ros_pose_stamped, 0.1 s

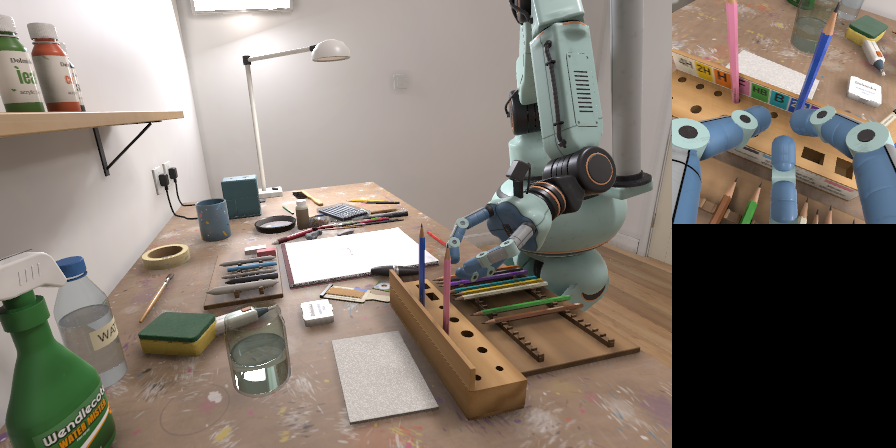R 415 460 102, 90 24 -37, 13 -94 -31, 15, tips 0 -19 147, 12 7 147, -12 6 147. Base. Camera 669 903 328, -16 -94 -30, -98 19 -7
pose: {position: {x: 0.4148, y: 0.4599, z: 0.1020}, orientation: {x: -0.827, y: 0.031, z: -0.537, w: 0.165}}
gripper: {position: 0.0148}
thumb: {thumb_x: 0.0000, thumb_y: -0.0191, thumb_z: 0.1468}
index: {index_x: 0.0120, index_y: 0.0068, index_z: 0.1466}
middle: {middle_x: -0.0117, middle_y: 0.0064, middle_z: 0.1466}
base: {forward: 0.0000, left: 0.0000, turn_left: 0.000}

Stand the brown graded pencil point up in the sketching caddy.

pose: {position: {x: 0.4023, y: 0.4653, z: 0.0956}, orientation: {x: -0.883, y: 0.032, z: -0.400, w: 0.244}}
index: {index_x: 0.0119, index_y: 0.0069, index_z: 0.1467}
middle: {middle_x: -0.0111, middle_y: 0.0071, middle_z: 0.1466}
